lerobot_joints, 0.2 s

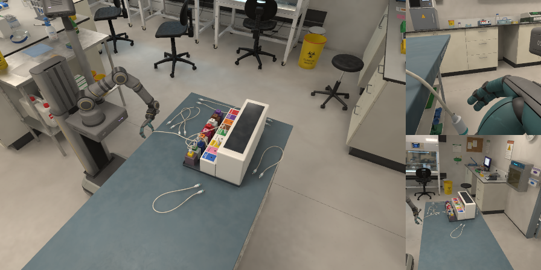R joints -51 57 -4 98 134 -77 37, 400 121 796, 64 -44 -63, -50 -86 9, 50, tips 13 8 104, 20 70 105, 6 71 105. Torso joints 526. Base. Camera 1266 -689 1977, -34 60 -72, 88 48 -1
{"j1.pos": -51.3, "j2.pos": 56.6, "j3.pos": -3.7, "j4.pos": 98.5, "j5.pos": 134.3, "j6.pos": -76.8, "j7.pos": 37.1, "grip.pos": 62, "thumb_x.pos": 12.8, "thumb_y.pos": 8.1, "thumb_z.pos": 104.1, "index_x.pos": 19.9, "index_y.pos": 70.3, "index_z.pos": 105.1, "middle_x.pos": 5.9, "middle_y.pos": 70.9, "middle_z.pos": 105.1, "t1.pos": 526.5, "forward.pos": 0.0, "left.pos": 0.0, "turn_left.pos": 0.0}

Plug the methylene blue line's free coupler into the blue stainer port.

{"j1.pos": -50.2, "j2.pos": 58.6, "j3.pos": -4.2, "j4.pos": 96.7, "j5.pos": 133.5, "j6.pos": -75.9, "j7.pos": 36.8, "grip.pos": 62, "thumb_x.pos": 12.9, "thumb_y.pos": 7.9, "thumb_z.pos": 104.1, "index_x.pos": 19.9, "index_y.pos": 70.3, "index_z.pos": 105.1, "middle_x.pos": 5.9, "middle_y.pos": 71.0, "middle_z.pos": 105.1, "t1.pos": 526.5, "forward.pos": 0.0, "left.pos": -0.1, "turn_left.pos": 0.0}
